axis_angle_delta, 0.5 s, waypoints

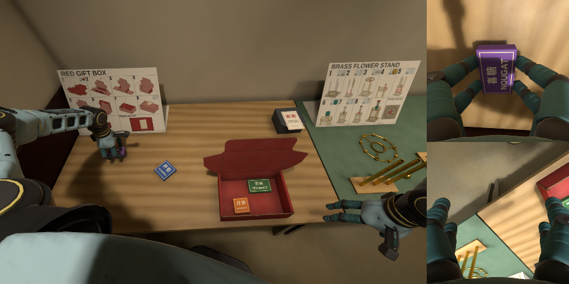R 339 -291 961, 0 0 -100, 20 98 0, 112, tips 19 -66 131, 19 66 131, -19 66 131, -19 -66 131. L 375 579 799, -4 7 -100, -87 -50 0, 39, tips 19 26 131, 19 -29 130, -19 -28 131, -19 27 131. Base. Head 20 54. Camera 122 26 1474, 55 20 -81, 34 -94 0

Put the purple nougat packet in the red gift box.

right position: 0.0 -0.1 0.0; rotation: 0.94 -0.34 0.02 0.1; thumb: 0.0 0.0 0.0; index: 0.0 0.0 0.0; middle: 0.0 0.0 0.0; ring: 0.0 0.1 0.0
left position: 3.8 -17.1 2.1; rotation: 0.00 -0.01 -1.00 34.2; gripper: 2.5; thumb: 0.0 -0.7 -0.1; index: 0.0 1.2 -0.3; middle: 0.0 1.4 -0.3; ring: 0.0 -1.3 -0.3
